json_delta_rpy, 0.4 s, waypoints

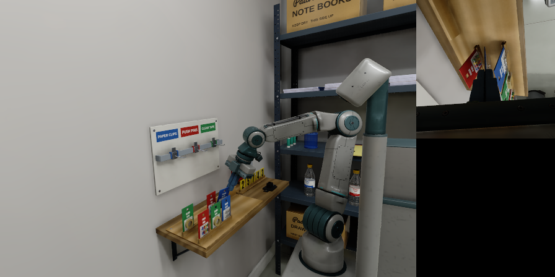R 377 136 133, 40 16 -90, -90 26 -36, 1. Camera -53 885 470, 57 -81 -15, -82 -57 -5

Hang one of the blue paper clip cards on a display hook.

{"arm": {"position": {"x": 63.9, "y": 71.6, "z": 115.5}, "rotation": {"roll": 2.3, "pitch": 9.0, "yaw": 9.9}, "grip": 0.00}}
